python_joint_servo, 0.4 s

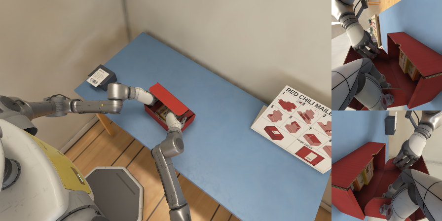R joints 23 37 -51 117 0 -41 -24, 627 -85 942, 86 -8 -50, 11 99 4, 0, tips 16 34 133, 24 48 133, 4 47 132, -12 60 129. L joints 16 29 -39 119 10 -45 -44, 627 95 940, 86 7 -51, -10 99 -4, 0, tips 16 -34 133, 24 -47 133, 6 -46 133, -11 -59 129. Torso joints 782. Base. Camera 246 -297 1828, 34 29 -89, 70 -71 3
right.servo_j([0.401, 0.639, -0.884, 2.047, -0.006, -0.723, -0.415])
right.gripper.move(0.000)
right.move_thumb(0.016, 0.034, 0.133)
right.move_index(0.024, 0.048, 0.133)
right.move_middle(0.004, 0.047, 0.132)
right.move_ring(-0.012, 0.060, 0.129)
left.servo_j([0.279, 0.500, -0.682, 2.078, 0.181, -0.789, -0.771])
left.gripper.move(0.000)
left.move_thumb(0.016, -0.034, 0.133)
left.move_index(0.024, -0.047, 0.133)
left.move_middle(0.006, -0.046, 0.133)
left.move_ring(-0.011, -0.059, 0.129)
torso.move(0.782)
base.move(0.000, 0.000, 0.000)

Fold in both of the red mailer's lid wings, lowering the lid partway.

right.servo_j([0.223, 0.567, -0.830, 1.911, -0.284, -0.406, -0.512])
right.move_thumb(0.020, 0.072, 0.115)
right.move_index(0.017, 0.024, 0.119)
right.move_middle(0.005, 0.041, 0.129)
right.move_ring(-0.011, 0.058, 0.129)
left.servo_j([0.134, 0.481, -0.695, 1.968, 0.018, -0.428, -0.917])
left.move_thumb(0.021, -0.073, 0.113)
left.move_index(0.016, -0.025, 0.120)
left.move_middle(0.005, -0.039, 0.128)
left.move_ring(-0.011, -0.057, 0.129)
